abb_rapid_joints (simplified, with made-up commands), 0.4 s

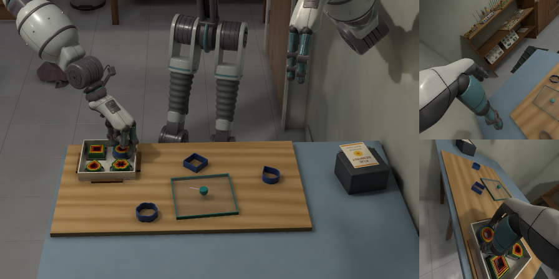R joints 97 44 -121 107 -113 22 -169, 586 -83 831, -2 0 -100, 45 89 -1, 33, tips 22 20 153, 22 93 155, 9 55 80. L joints 66 48 -12 101 51 -103 17, 714 441 1279, 0 0 -100, -100 0 0, 119, tips 21 13 152, 30 -130 154, 6 -130 154. Torso joints 540. Base. Camera 2160 613 2077, -79 -21 -58, -27 96 1
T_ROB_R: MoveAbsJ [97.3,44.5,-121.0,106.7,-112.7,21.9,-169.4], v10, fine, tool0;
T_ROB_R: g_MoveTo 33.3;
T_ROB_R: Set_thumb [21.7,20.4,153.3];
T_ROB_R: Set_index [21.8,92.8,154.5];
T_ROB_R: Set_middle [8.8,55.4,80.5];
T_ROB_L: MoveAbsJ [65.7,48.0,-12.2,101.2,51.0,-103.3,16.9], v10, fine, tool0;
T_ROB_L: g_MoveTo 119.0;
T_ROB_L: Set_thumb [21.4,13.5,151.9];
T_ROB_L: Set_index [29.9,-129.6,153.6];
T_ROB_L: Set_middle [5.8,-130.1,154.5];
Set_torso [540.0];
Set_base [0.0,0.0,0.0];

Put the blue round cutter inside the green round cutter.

T_ROB_R: g_MoveTo 35.3;
T_ROB_R: Set_thumb [21.8,18.9,153.5];
T_ROB_R: Set_index [21.7,94.1,154.6];
T_ROB_R: Set_middle [8.8,55.4,80.3];
